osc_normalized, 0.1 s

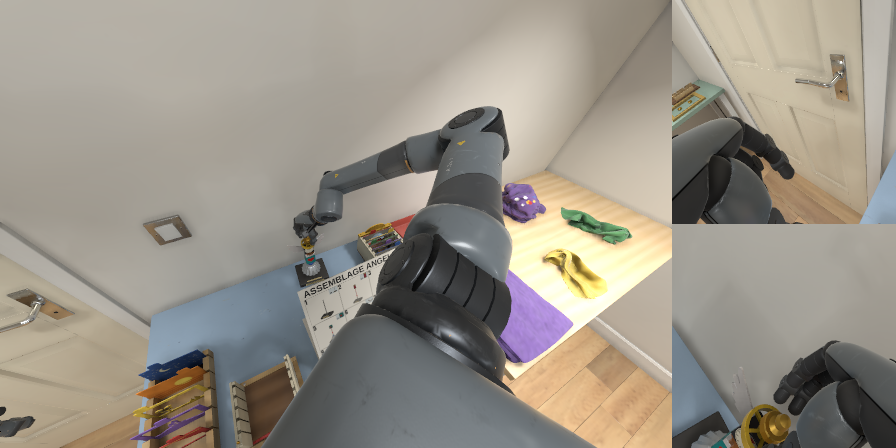R 477 -437 222, -1 -2 -100, 99 -17 0, 38, tips 17 20 123, 26 74 125, 6 74 124, -13 41 66. L 547 209 331, 11 -26 -96, -85 -52 4, 26, tips 17 -17 123, 26 -75 125, 6 -43 75, -13 -40 66. Base. Head -55 45. Camera 97 -67 803, 41 -58 -70, -82 -57 0

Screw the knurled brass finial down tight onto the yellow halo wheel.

[-0.003, 0.004, 0.000, 0.000, 0.000, 0.000, 0.29, -0.001, 0.019, 0.000, -0.003, -0.025, 0.000, 0.000, -0.019, 0.000, 0.000, 0.000, 0.000, 0.000, 0.000, 0.000, 0.000, 0.000, 0.000, 0.47, 0.000, 0.000, 0.000, 0.000, 0.000, 0.000, 0.000, 0.000, 0.000, 0.000, 0.000, 0.000, 0.000, 0.000, 0.000, 0.000, 0.000]
